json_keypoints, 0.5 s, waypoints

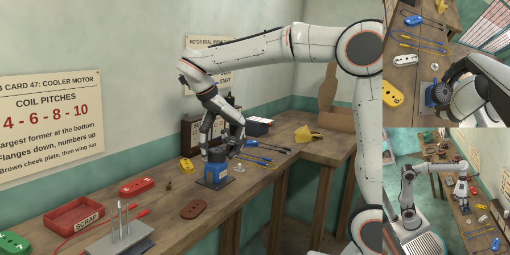R 474 -229 105, 11 8 -99, -75 -65 -13, 63, tips 22 24 177, 34 109 178, 8 109 178, -14 57 94, -31 56 84. Camera 267 637 448, 31 -91 -29, -94 -33 2
{"arm": {"points": [461.2, -238.7, 223.8, 505.4, -202.4, 110.4, 442.9, -256.3, 99.3], "thumb": [21.7, 24.3, 176.8], "index": [33.9, 108.6, 178.4], "middle": [8.4, 109.2, 178.0], "ring": [-14.2, 57.2, 93.6], "little": [-30.7, 55.7, 84.4]}}

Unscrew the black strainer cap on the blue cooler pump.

{"arm": {"points": [460.2, -235.4, 222.6, 507.4, -217.1, 108.1, 441.6, -242.8, 99.0], "thumb": [21.6, 28.2, 176.8], "index": [33.9, 99.8, 178.4], "middle": [8.9, 101.8, 178.0], "ring": [-14.3, 57.4, 92.8], "little": [-30.1, 55.8, 84.3]}}
